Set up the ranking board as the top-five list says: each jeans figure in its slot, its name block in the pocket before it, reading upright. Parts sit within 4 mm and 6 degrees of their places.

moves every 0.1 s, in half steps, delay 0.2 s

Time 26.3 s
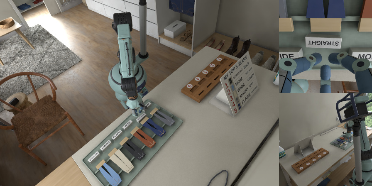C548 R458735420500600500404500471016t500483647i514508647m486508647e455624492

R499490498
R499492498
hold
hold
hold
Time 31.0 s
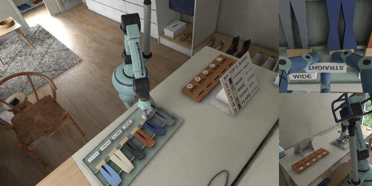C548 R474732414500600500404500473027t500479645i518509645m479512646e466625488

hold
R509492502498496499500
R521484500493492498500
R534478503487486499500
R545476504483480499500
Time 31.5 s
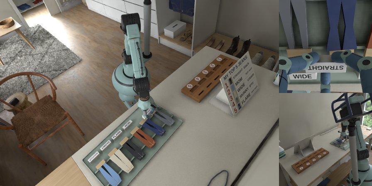C548 R475732414500600499404500472027t500479645i518510645m479512646e466625489

R550476507478474496500
R548480509476472496500i497501499
R549482511477470498500
R551482513477470498500
R554484514476470496500
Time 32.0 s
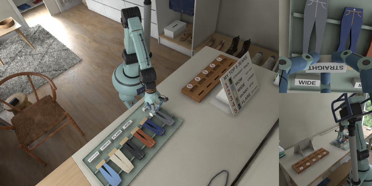C548 R487726415504598482411495454027t500479645i518510645m479512646e467621499

R552484517479470498500
R553484520479468498500
R556486524481468497500i497500499
R557486526481468497500t500502499i496500498m506496497
R558486528481468497500t500501500i497500499m505497498
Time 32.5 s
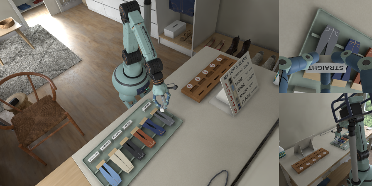C548 R502721419514592464428484432027t500479645i518510645m479512646e465618509

R558486529481468497500
R559486533481466497500t500502499i498500499
R560488535483466499500t500502499
R560488537483468499500
R561490541483466499500i498500500
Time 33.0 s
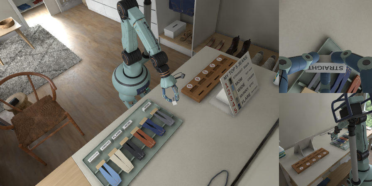C548 R518717427528584454452471417027t500479646i517509645m479512646e462616516

R564488544483464499500
R563490547485466500500m506497498
R564490551485466500500t500503499i496499498m507496497
R565490554485464500500i495499498
R566492556486464502500
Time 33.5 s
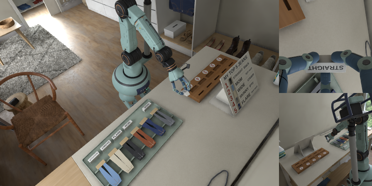C548 R535714438544577453479458412027t500479645i518509645m479512646e460615519

R566492558488464503500t500504499i495499498m508495497
R567492560489464505500i495500499
R565494561489464505500t500503499
R563494563491464505500
R564494565491464507500
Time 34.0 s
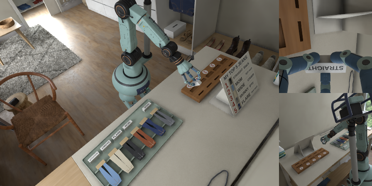C548 R552712452556573460510446416025t500481645i517508644m479512646e460616518

R562496566492464508500
R562498566493464510500
R560498566493464512500
R558500567493464512500
R556502565493466512500i495502498
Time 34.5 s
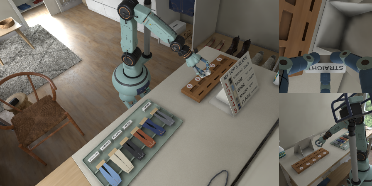C548 R569711469562574474541441430025t500481645i517508645m479512646e464616515

R555502563494466514500
R555504563494466516500t500501500i497503500m506496498
R553506562495466518500
R550506559493468519500i499500500m506497498
R547508557493468519500
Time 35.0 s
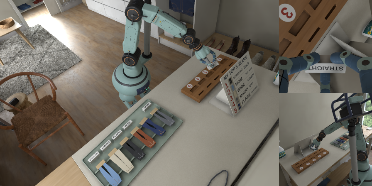C548 R584711487557581488569445452025t500481645i516509644m479512646e475619513

R547510555495470520500
R546512554496470522500
R544516554494470522500
R544518554494470522500
R543520550494470522500i498501499
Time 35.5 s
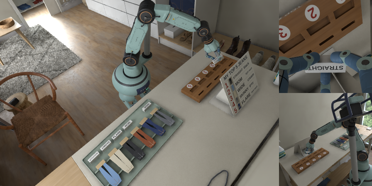C548 R597714503542591498588459478026t500481646i517508645m479512646e491625513

R542524546494472524500
R540528545494474524500
R539534543493474527500i498502500
R536538540493474527500m505496498
R533544536496480522500
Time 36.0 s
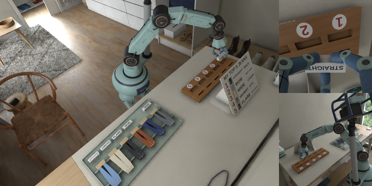C548 R608720517520598501598480506026t500481646i517508645m479512646e511638517

R528546532498484515500
R519536522498490509500i497501499
R510524514499496504500
R504512505
hold
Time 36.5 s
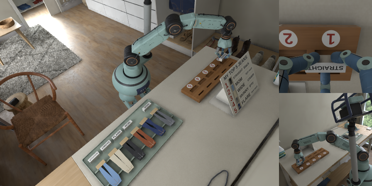C548 R615731526501600498597499524026t500481646i517509645m479512646e529656523

R500500500
hold
hold
R502504499
R504508499
R506510500498500501500
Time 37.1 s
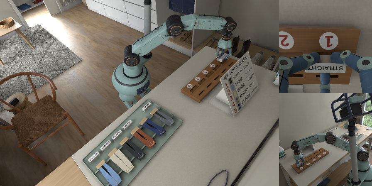C548 R616732527501600498597500524026t500481646i517509645m478512646e529657524

R508508500i498502500
R508506500498502499500
R506508498
R504508499
R504510499
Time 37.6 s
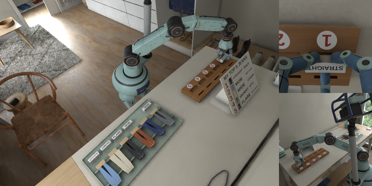C548 R617735526501600497597500523026t500481646i517509645m478512646e531660524

R502510501
R500510500
R500510500
R500510500
R500510500
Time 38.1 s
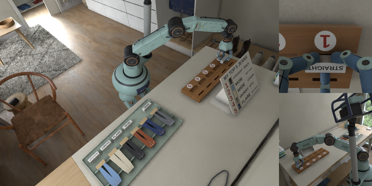C548 R618737526501600497597500523026t500481646i517509645m478512646e532661524

R500510500
hold
R500502500
hold
hold
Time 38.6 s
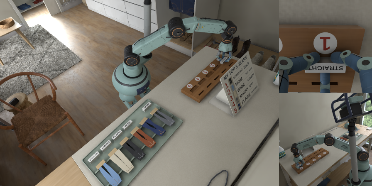C548 R618740526501600497597500523026t500481646i517509645m478512646e532662524

R500500500501500502500i499501500m503498499
Rt500499500i499500500m501500500
R502500499503500503500t500498500i502501500m498501500
Rt500495500i504502500m496502500
R499500498502500501500t500490501i509506501m493504500
R500498500502500501500t500489501i509506501
R500496500t500493501m498502500
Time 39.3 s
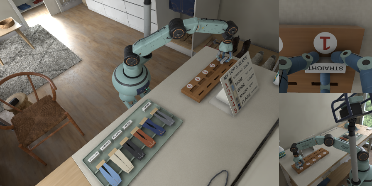C548 R618740526499600498597501523030t500478646i518509645m476513647e533664524

R500494500t500497500
R500488500i501501501
R500482500
R500478500
R500478500
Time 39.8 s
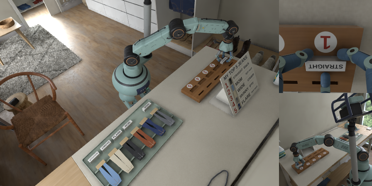C548 R618738526498600499597502523047t500469646i527515646m472516647e533664524

R500486500
hold
hold
hold
R493492491t500502500i496498499m503498499
R484482482501500498500t500505498i492496497m508495497
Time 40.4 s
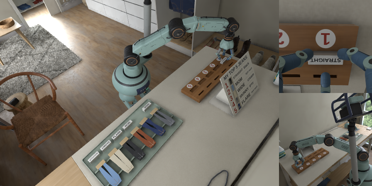C548 R618734526499600499597502523047t500469646i527515647m472516647e533663524

R471472469502496491500t500502500i497498499m503498499
R458464456502494485500t500500501i502501501m499501501
R449462444502490477500t500498501
R445466437500488469500
R437470432497490466500
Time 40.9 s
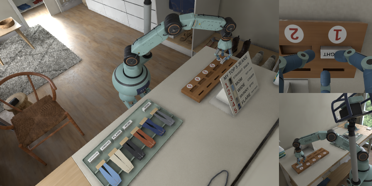C548 R612729520505600500597495526039t500471646i523513646m477513645e524651520

R431474426494492464500
R428478420491494467500
R425482417487498468500
R423486418484500471500
R424492422480500474500
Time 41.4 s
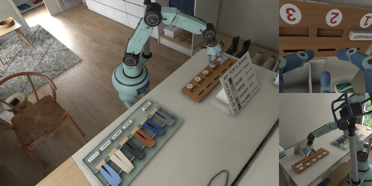C548 R596721500536593499588467535044t500470646i526515647m474515647e495627512

R424496420478502479500
R421496418476504482500
R422498422478506488500
R422500422477506492500
R420504423478508496500
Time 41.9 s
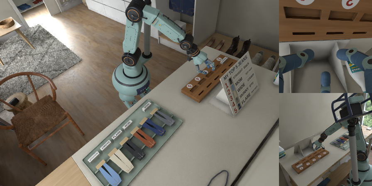C548 R576718478557580482578454542044t500470646i526515647m474515647e473619512

R418504423479508500500
R414506422478508504500
R412506423479510508500
R412506423480510512500
R411508425481512514500
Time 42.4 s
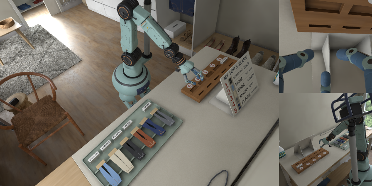C548 R554719458559572463579460546044t500470646i526515647m474515647e463616516

R407510428486512516500
R406508431489512520500
R404510433492510523500
R401512436496510524500
R400512439501510525500
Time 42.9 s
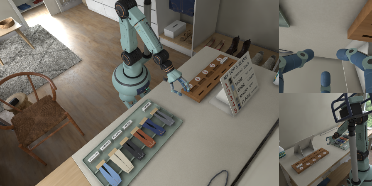C548 R530721439546572448587476544044t500470646i526515647m474515647e460615518

R401510443505510526500
R397510444509510526500
R394510447513508525500
R395510451517508522500
R396512454519508524500
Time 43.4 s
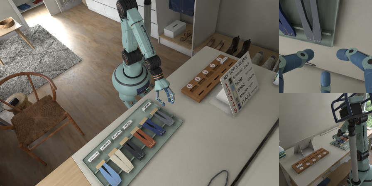C548 R504724424524581446593497536044t500470646i526515647m474515647e462616517

R397512460525506522500
R394512463528506519500
R395514465531504514500
R391516468536504511500
R392518472540502508500
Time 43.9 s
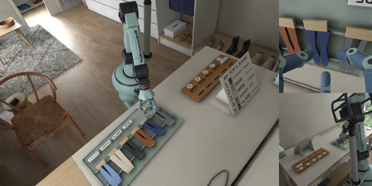C548 R475727413505593463594508532044t500470646i526515647m474515647e464618506

R398520477537500504500
R412524483529502500500
R428524487520506498500
R454520490511506501500
R474514495504504501500
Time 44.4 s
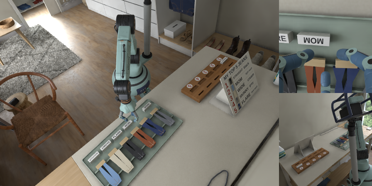C548 R447732407500600494594502533044t500470646i526515647m474515647e459626485

R487508499502502501500
hold
R502500499500500500500
hold
hold
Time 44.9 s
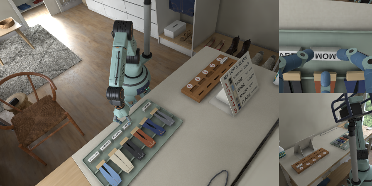C548 R440735406500600500595500530044t500470646i526515647m474515647e456629479

R500510500
R498522501500502500500
R498532501
R499538502500502500500
R501530502500502500500
R500518500
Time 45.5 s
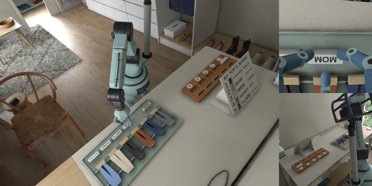C548 R440739406500600500596500529044t500470646i526515647m474515647e455630477

R500508500
hold
R500500500
Rt500505500i494497500m505497500
Rt500512500i489494500m511494500
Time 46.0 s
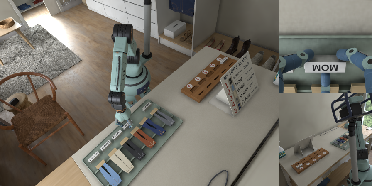C548 R440744407500600500596500528044t500470646i526515647m474515647e455631475

Ri489494500m511493500
Rt500510500i495497499m507496499
Rt500506500i500501499m500500499
Rt500503498i494498497m508495496
Rt500504497i489496496m513491494
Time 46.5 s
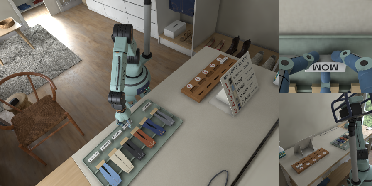C548 R440744406500600500596500528027t500480647i518509647m479512648e455631475

Rt500504497i489495496m514490494
R500498500i491498497m512492495
R500490500t500505498i493501498
R500480500i494503499
R500468500
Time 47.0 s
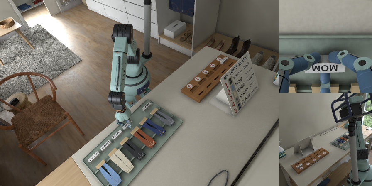C548 R440744407500600500596500528023t500482646i515506645m479512648e455631475

R500460500
R500460500i493502498
R500466500
R499480498
hold
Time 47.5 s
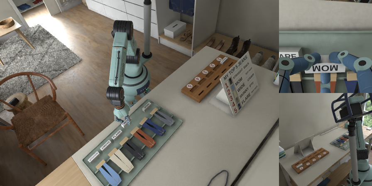C548 R440734407500600500596500528023t500482646i515507646m479512648e456629479

R500500500
hold
R502498501
R511492503498498501500t500503498i493503498m513491494
R524484506494498502500
R549478511484498502500
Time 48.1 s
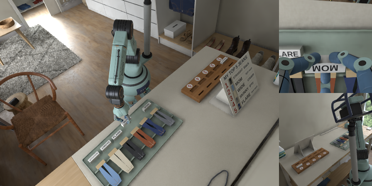C548 R440732407500600500596500528023t500482646i515507646m479512648e456628480

R573474517474498503500
R589476521467500501500t500504499i493497497m513493495
R596482523464502498500
R598486524465502493500
R603488527466500489500
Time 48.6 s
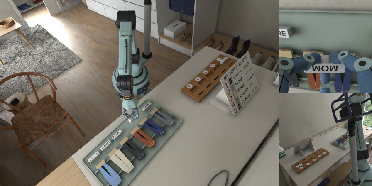C548 R455727409498598482596507529023t500482645i514507646m479512648e462621495

R604490529469496486500t500505498i493501498
R605492533472496481500
R601494536479496477500
R600494538483494478500
R603496540487494477500t500504498i493502497m512491494
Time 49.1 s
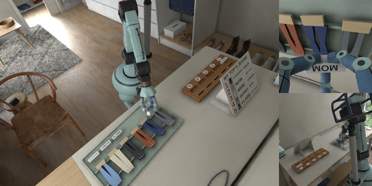C548 R483724416508587452596506527021t500483646i514504645m479512648e463617513

R604496544491492474500
R601496549495492474500
R600496553499492475500i493503498
R601498557504492478500
R602498559509492479500
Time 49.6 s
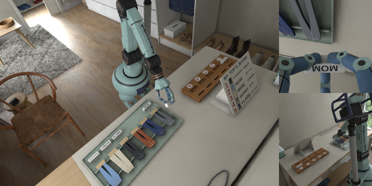C548 R510722427530577444594488533021t500483645i514505645m479512648e461616518

R598498562512492482500
R596496567516492483500
R594496569519492486500
R593498572520490490500
R592498576523492494500
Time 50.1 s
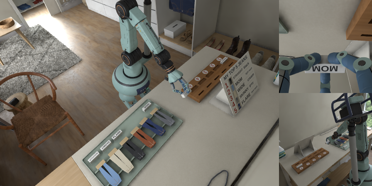C548 R536722443547574453587468537021t500483645i513505645m479512648e461616517

R588498577525494499500i494503499m512491494
R587500580524494504500
R585502580523494508500
R583504583525496514500i494499498m513493495
R579506582525496516500
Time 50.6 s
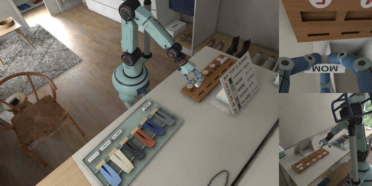C548 R559721463553580471584457534022t500483645i513506645m478512648e467617513

R576510580522498521500
R576512580520500526500
R575516581516500529500
R575518583515502531500
R572524580512506534500
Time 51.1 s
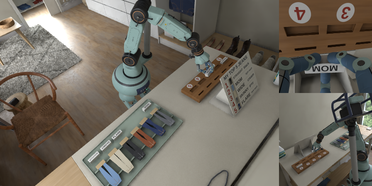C548 R579723485538592489590466527021t500483645i513505645m479512648e483622510

R567530575507508533500
R558534565503506526500
R545534550500502516500
R530528533500500508500
R517520518
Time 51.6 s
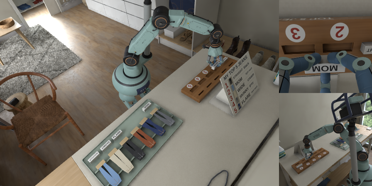C548 R597730506509600496598492520021t500483645i513504645m479512648e511638514

R506510507i493501498m512492495
R502502499502500499500
hold
R500500500
hold
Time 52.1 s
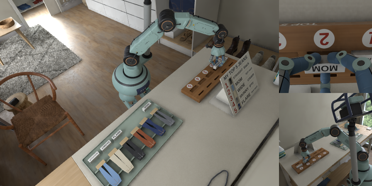C548 R602735511505600496598496520021t500483645i513505645m479512648e517643516

R498504501498500499500
R498508501497500497500
R499508502497500497500
R499508502
R500510500i493502497m513492494
